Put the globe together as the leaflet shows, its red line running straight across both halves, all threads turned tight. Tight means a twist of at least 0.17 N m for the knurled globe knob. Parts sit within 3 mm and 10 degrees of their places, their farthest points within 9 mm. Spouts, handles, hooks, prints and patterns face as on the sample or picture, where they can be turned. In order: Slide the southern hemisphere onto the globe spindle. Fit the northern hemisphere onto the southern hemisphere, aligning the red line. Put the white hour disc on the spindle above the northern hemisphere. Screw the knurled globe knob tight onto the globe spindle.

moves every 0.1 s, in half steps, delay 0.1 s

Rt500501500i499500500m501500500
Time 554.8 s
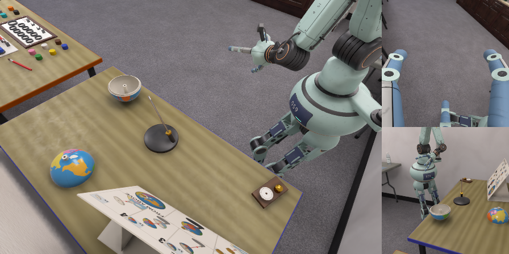C552 R568621444476549584597519516142t500418647i571541647m429541647e621515411

R486504500t500512500i490494500m510494500
R466508501500498500500
R440514503498492498500t500511499i491495499m509495499
R418520503496486498500t500507499i491495499m509495499
R406524504496482498500t500506500i490495500m510495500
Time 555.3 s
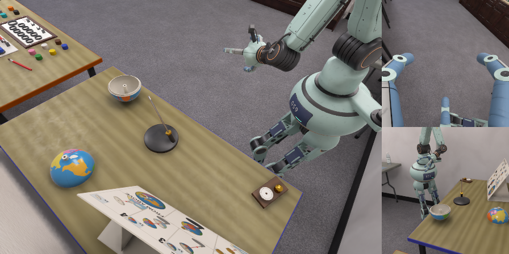C552 R556624444473550582596518521119t500432646i558534647m442534647e615518410

R400524502496478498500t500505500i490494500m510494500
R398524502494474498500t500505500i489494500m511494500
R398524504494474498500t500507500i490494500m510494500
R398524504496474498500t500508500i490494500m510494500
R396526502496474498500t500509500i490494500m510494500
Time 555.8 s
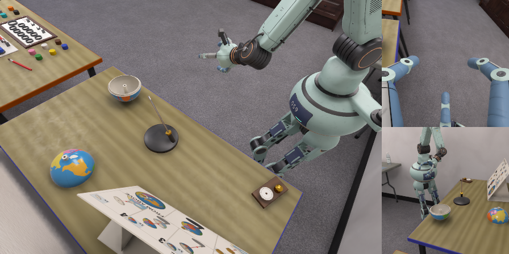C552 R528631445458555572590517540089t500442647i543525647m457525647e603526411

R398526502496474500500t500509500i490494500m510494500
R398524504498474500500t500509500i490494500m510494500
R396524504498474500500t500509500i490494500m510494500
R398524502496474500500t500512500i490494500m510494500
R398526502498472500500t500512500i496497500m504497500
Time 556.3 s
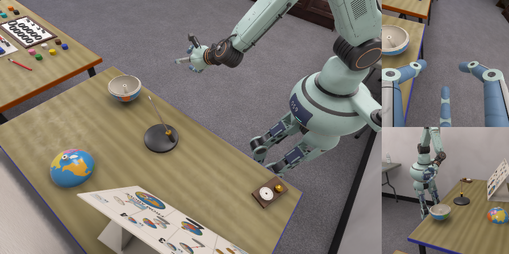C552 R500638445444557560579517558057t500457647i528516647m472516647e590536414

R398524504498474502500t500512500i496498500m504498500
R396524504498474502500t500506500i499499500m501499500
R396524504498474502500t500508497i486492495m514492495
R398526504500474502500t500505500i499499500m501499500
R396526504500474502500t500511497i488493495m512493495
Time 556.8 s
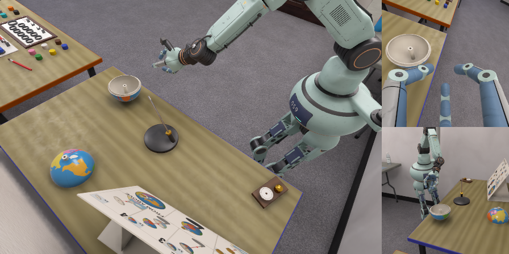C552 R472645446432557545564518575033t500471645i519511645m481511645e578550419

R404524502500476504500t500520493i479488488m521488488
R414520501500482504500t500499501i505503502m495503502
R430514501500488502500
R450510501
R472504498
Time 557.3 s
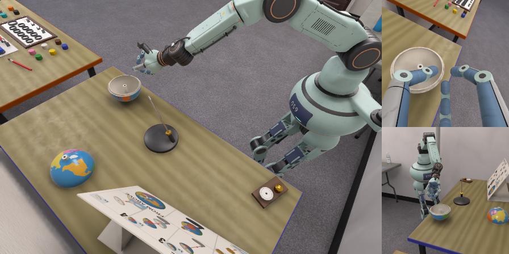C552 R451651446426557536553518583035t500473646i522512646m478512646e570567423

R488502498498498502500
R496500498
hold
Rt500501500i498499500m502499500
R498512508t500503499i495497498m505497498
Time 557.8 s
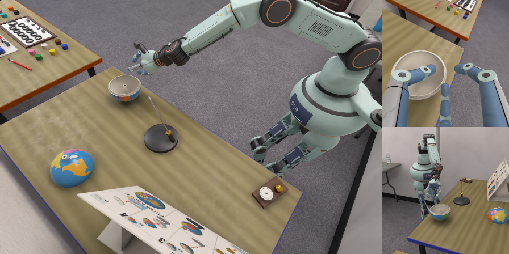C552 R449651446425556535553519583040t500472646i524514647m476514647e569568423

R496532520t500514495i482490492m518490492
R494554526t500505498i493496497m507496497
R492570526t500514494i483490491m517490491
R492568518t500499502i501501502m499501502
R494556504t500493504i507504505m493504505
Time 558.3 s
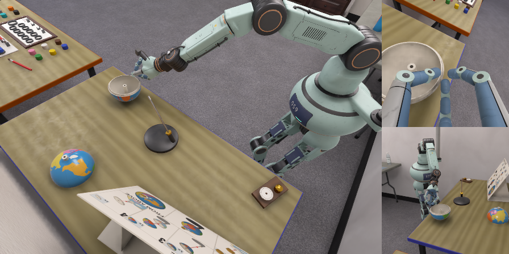C552 R448665451425556535553519583006t500486642i508504640m492504640e566580426

R496540496t500495505i506504507m494504507
R498530494t500496502
R498518498t500499500i498499501m502499501
R500508500i495497500m505497500
R500502500t500499500i495497500m505497500
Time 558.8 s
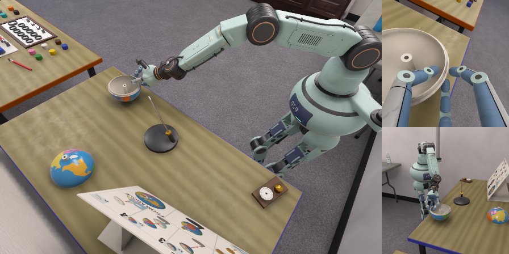C552 R447672451425556535553519583020t500478646i513508647m487508647e565586426

Ri495497500m505497500
Ri495497500m505497500
Ri495497499m505497499
Ri495497499m505497499
Rt500507498i491495495m509495495
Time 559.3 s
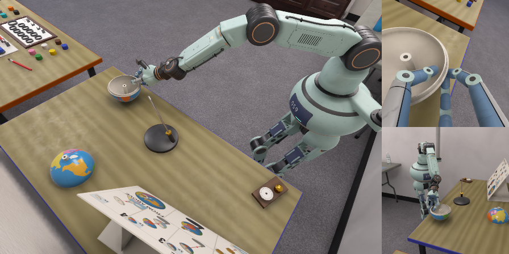C552 R447672451425556535553519583010t500477646i507504647m493504647e565586426

Rt500519491i478488483m522487483
Rt500504500i497499500m503499500
R500490500t500497502i498501500m502501500
R500474500t500508496i483493489m517493489
R500458500t500523487i469484473m531484473
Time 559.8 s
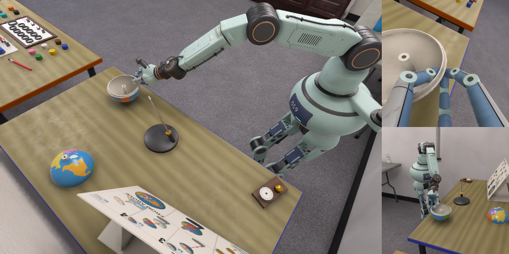C552 R447671451425556535553519583005t500482646i506501647m494501647e565585426

R500446500500500498500t500528482i464482464m536482464
R500442500t500525484i465484466m535482465
R500444500500500500500m533481466
R502456500
R500466500
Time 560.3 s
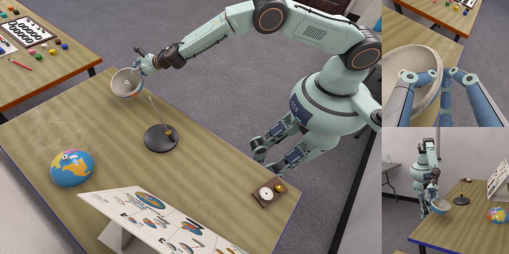C552 R447656451425556535553519583000t500487644i506498645m498502645e568574426

R500480500
hold
hold
R502496500
R518482498498502500500
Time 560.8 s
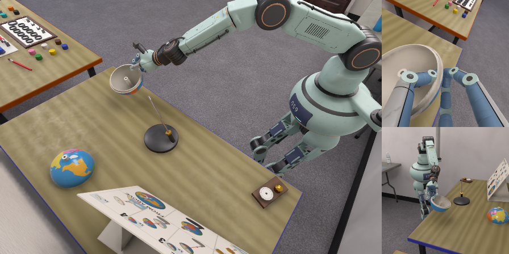C552 R447653451425556535553518583000t500487644i506498645m498502645e568572426

R538466497496504500500
R560446497492508496500
R576434499488514494500
R584426497486518492500
R584426491484518492500
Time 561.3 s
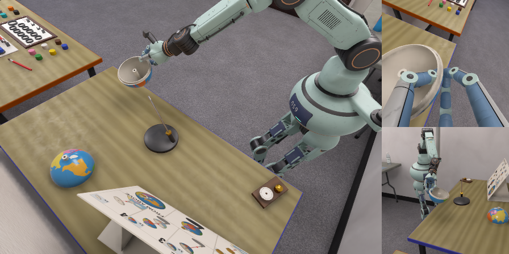C552 R464639450430561537561523576000t500487644i506498645m498502645e578550424

R580426477484518492500
R571428459486520492500
R557434437486520492500
R541444417486520492500
R520456402488520492500
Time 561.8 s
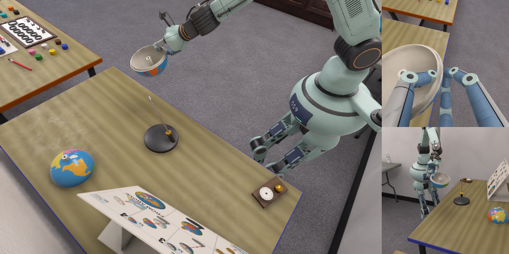C552 R481621437441570540574528561000t500487644i506498645m498502645e593533418

R506464392488520492500
R496470388488520492500
R492474390488520492500
R492476400490518494500
R493480412492514496500
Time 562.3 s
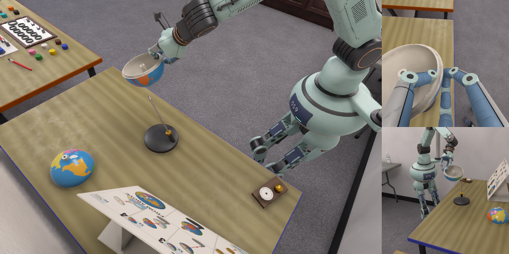C552 R481613408453578542586528543000t500487644i506498645m498502645e590538406

R495484432494508498500
R497490454496504500500
R498494478
hold
hold
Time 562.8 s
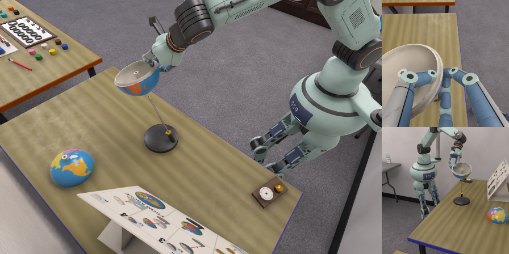C552 R481611397456579542588528539000t500487644i506498645m498502645e588543401

hold
R502510496504498494500
R504520492506496488500
R506524492504496490500
R510522496
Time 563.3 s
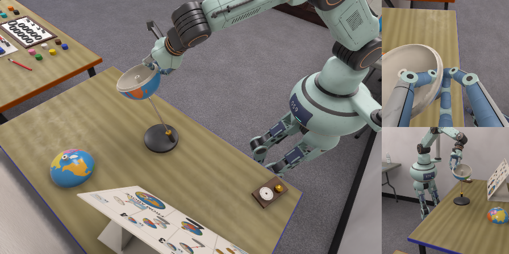C552 R481614396460581544588521542000t500487644i506498645m498502645e586546399

R512522498
R512522496498502502500
R510522498
R508516500498500502500
R504508500498500502500
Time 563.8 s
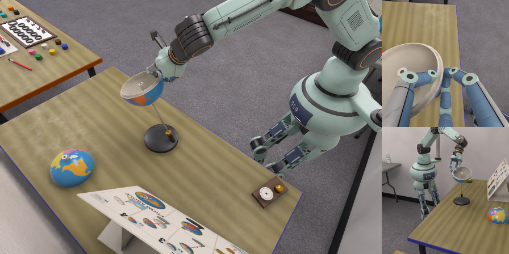C552 R484620396460581544589522541000t500487644i506498645m498502645e587545399

hold
hold
R510518498496502504500
R520540496494504506500
R526556492496502506500
